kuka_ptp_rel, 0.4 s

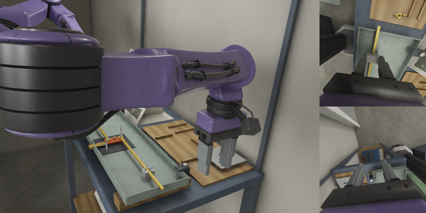R joints 145 83 31 108 63 101 81, 440 -433 174, 0 0 -100, -100 0 0, 51. L joints 122 51 41 137 -74 -71 8, 333 182 95, -1 0 -100, 100 0 -1, 35. Torso joints 822. Base. Camera 92 -778 483, 47 80 -36, 87 -49 5

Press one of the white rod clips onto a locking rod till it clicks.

L: PTP_REL {A1 -1.45, A2 -0.72, A3 -0.47, A4 -0.62, A5 -1.98, A6 1.23, A7 0.33}
L: GRIP(25.4)
